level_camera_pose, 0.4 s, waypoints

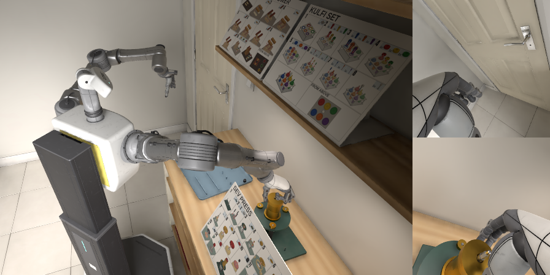R 289 882 785, 0 100 0, 100 0 -4, 62, tips 12 10 134, 26 88 135, 6 88 136, -11 44 71. L -209 765 1517, 0 100 0, -16 0 -99, 104, tips 9 10 133, 25 -112 135, 6 -113 135, -11 -113 131. Base. Camera 1083, 0 59 81, 100 -1 0
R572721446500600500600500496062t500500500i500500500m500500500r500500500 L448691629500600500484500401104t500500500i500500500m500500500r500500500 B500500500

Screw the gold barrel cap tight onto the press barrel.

R573721446500600500563500422044t502526497i499488499m500488498r500500495
